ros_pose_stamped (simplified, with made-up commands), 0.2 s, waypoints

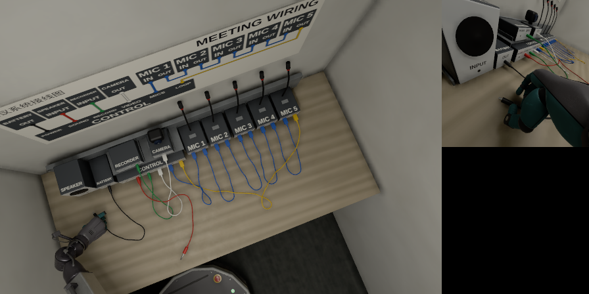R 733 144 21, 33 8 -94, 26 -97 1, 9, tips 18 28 104, 18 67 105, 7 36 87, -8 31 78, -18 32 70. Base. Camera 560 -367 1404, 17 -7 -98, -42 -91 0
pose: {position: {x: 0.7330, y: 0.1437, z: 0.0207}, orientation: {x: -0.976, y: -0.130, z: -0.172, w: 0.018}}
gripper: {position: 0.0087}
thumb: {thumb_x: 0.0176, thumb_y: 0.0278, thumb_z: 0.1039}
index: {index_x: 0.0176, index_y: 0.0674, index_z: 0.1051}
middle: {middle_x: 0.0067, middle_y: 0.0356, middle_z: 0.0867}
ring: {ring_x: -0.0085, ring_y: 0.0311, ring_z: 0.0782}
little: {little_x: -0.0183, little_y: 0.0323, little_z: 0.0700}
base: {forward: 0.0000, left: 0.0000, turn_left: 0.000}

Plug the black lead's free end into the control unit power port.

pose: {position: {x: 0.7383, y: 0.1449, z: 0.0176}, orientation: {x: -0.976, y: -0.130, z: -0.172, w: 0.018}}
gripper: {position: 0.0086}
thumb: {thumb_x: 0.0174, thumb_y: 0.0276, thumb_z: 0.1039}
index: {index_x: 0.0174, index_y: 0.0682, index_z: 0.1051}
middle: {middle_x: 0.0066, middle_y: 0.0358, middle_z: 0.0869}
ring: {ring_x: -0.0085, ring_y: 0.0310, ring_z: 0.0780}
little: {little_x: -0.0181, little_y: 0.0322, little_z: 0.0699}
base: {forward: 0.0001, left: 0.0000, turn_left: 0.000}
